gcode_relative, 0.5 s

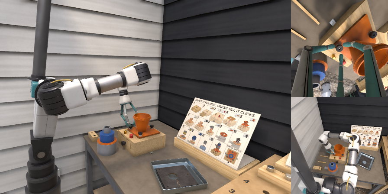R 537 27 133, 9 -30 -95, 29 -91 31, 37, tips 0 -24 197, 24 6 198, -18 18 199. Base. Camera -25 -962 579, 55 81 -22, 83 -56 4

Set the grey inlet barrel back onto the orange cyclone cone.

G91 G1 X-42.9 Y5.2 Z38.0 A3.5 B4.7 C13.5 S105.1
M100 (thumb) 0.0 -29.2 1.2
M100 (index) 24.0 18.1 1.1
M100 (middle) -26.8 11.2 0.3
